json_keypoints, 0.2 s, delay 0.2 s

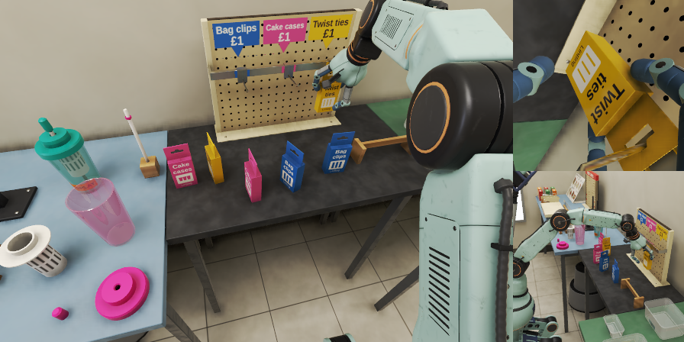R 684 -182 159, 51 0 -86, 86 -1 51, 72, tips 0 -50 147, 36 18 147, -37 19 147. Base. Camera 85 191 517, 67 -16 -72, -24 -97 0
{"arm": {"points": [623.6, -182.1, 262.7, 645.0, -182.0, 136.0, 724.0, -182.6, 182.5], "thumb": [0.0, -50.0, 146.5], "index": [36.0, 18.4, 147.5], "middle": [-36.6, 18.6, 147.5]}, "base": [0.0, 0.0, 0.000]}

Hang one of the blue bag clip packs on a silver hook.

{"arm": {"points": [611.4, -182.1, 264.2, 628.1, -182.0, 134.9, 716.3, -182.7, 186.7], "thumb": [0.0, -49.3, 146.5], "index": [43.2, 24.6, 146.5], "middle": [-43.7, 23.8, 146.5]}, "base": [0.1, 0.0, 0.000]}
